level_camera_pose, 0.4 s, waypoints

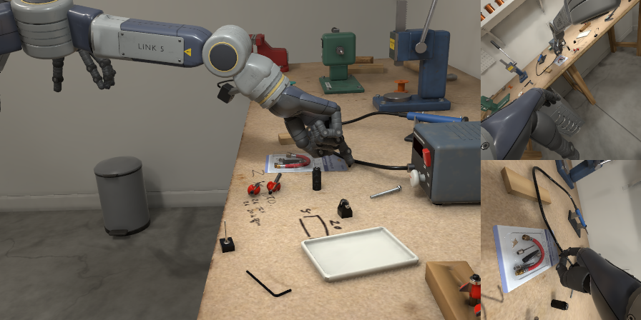R 115 279 700, 22 89 -41, 88 0 48, 0, tips 33 78 95, 29 110 121, 5 40 64, -10 37 58, -22 37 55. L -356 174 998, 4 100 -8, -95 6 31, 96, tips 15 12 123, 21 -106 124, 4 -106 125, -13 -107 122, -28 -104 102. Camera 298, -2 35 94, 100 7 0
R529570425522589459588500548000t500500500i500500500m500500500r500500500l500500500 L411544499504600492405506531096t500500500i500500500m500500500r500500500l500500500

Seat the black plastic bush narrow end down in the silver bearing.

R529570424523589460588500548000t500501500 L411544499504600492405506532096
